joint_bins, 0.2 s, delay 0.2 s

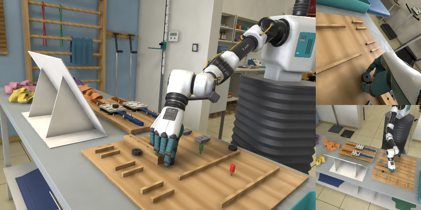R joints 30 50 51 41 -53 3, 471 -695 25, 0 0 -100, 86 -51 0, 16, tips 15 25 124, 15 69 126, 6 43 74, -10 40 66, -21 39 59. Torso joints 332. Base. Camera 1029 -848 315, -95 19 -24, 17 98 7

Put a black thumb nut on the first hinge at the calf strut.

128 128 128 128 128 128 0 128 129 128 128 126 128 128 128 128 128 128 128 128 128 128 128 128 128 128
